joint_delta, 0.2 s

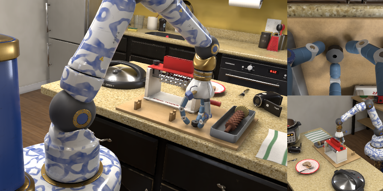R joints 21 19 -5 107 1 54 -86, 447 -183 33, 0 -1 -100, 51 86 -1, 37, tips 0 -26 147, 23 13 147, -23 13 147. Torso joints 494. Base. Camera -429 -481 438, 81 47 -34, 53 -85 8

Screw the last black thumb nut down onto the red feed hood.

R500500500500500500500491t500505500i495497500m505497500 B500500500
